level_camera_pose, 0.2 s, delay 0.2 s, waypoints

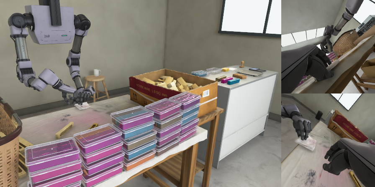R -422 503 1272, 7 100 4, 87 -8 49, 14, tips 15 32 124, 22 61 125, 5 61 125, -11 40 66, -27 37 60. L -414 584 1445, -1 58 -82, 1 82 58, 15, tips 16 -30 125, 22 -62 125, 5 -59 125, -11 -40 66, -27 -37 60. Base. Camera 589, 1 32 95, 100 -2 0
R395626568507600504587492549014t500500500i500500500m500500500r500500500l500500500 L397646611499558418501582558015t500500500i500500500m500500500r500500500l500500500 B500500500

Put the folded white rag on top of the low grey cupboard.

R395626568508600505587491548014i500499500m500501500r500500499 L397645611499557418501582557005t499494499i500505500m500505500
